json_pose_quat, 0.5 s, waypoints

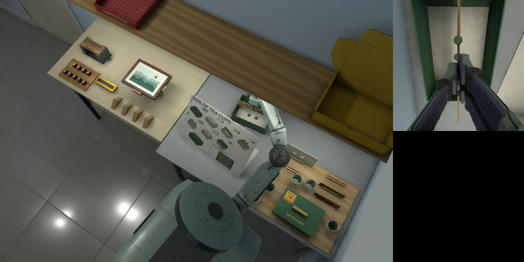R 794 245 134, 0 0 -100, -98 -21 0, 2. Base. Camera 39 -130 1763, 25 30 -92, 65 -76 -7
{"arm": {"position": [0.794, 0.245, 0.134], "rotation": [0.002, 0.779, -0.627, 0.000], "gripper": 0.002}, "base": [0.000, 0.000, 0.000]}

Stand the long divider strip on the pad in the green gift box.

{"arm": {"position": [0.795, 0.244, 0.083], "rotation": [-0.002, 0.779, -0.627, 0.002], "gripper": 0.000}, "base": [0.000, 0.000, -0.001]}
